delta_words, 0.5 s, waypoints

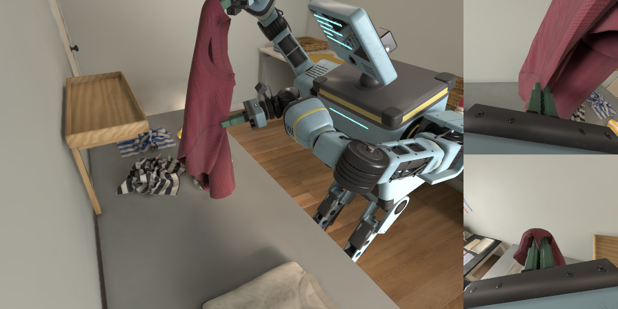R -50 92 828, -54 27 -80, -83 1 56, 3. L -21 399 770, -95 28 -11, -12 -1 99, 3. Base. Camera 1611, 0 56 83, 100 0 0

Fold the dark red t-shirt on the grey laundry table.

R right 7 down 18 away 15 tipaway 5 ccw 8 tipright 2 close 2 L right 40 up 39 near 48 cw 11 tipright 4 close 3 B500500500
